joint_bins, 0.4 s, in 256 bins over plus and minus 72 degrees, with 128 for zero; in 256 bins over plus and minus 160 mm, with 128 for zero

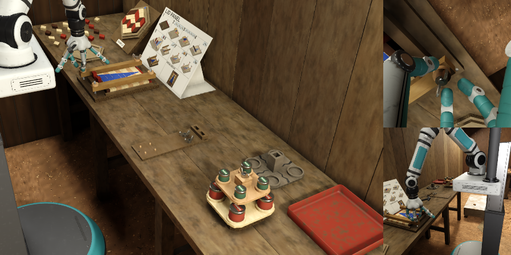R joints -49 40 114 0 26 -40, 370 356 888, 0 0 -100, 1 100 0, 36, tips 0 -31 147, 112 -36 130, 14 19 147, -14 19 147, -113 -37 129. Torso joints 772. Base. Camera -96 -1494 1827, 41 72 -56, 88 -47 5

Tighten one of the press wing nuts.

128 128 128 128 128 122 44 128 132 128 128 127 129 128 128 128 130 126 128 128 128 128 128 128 128 128
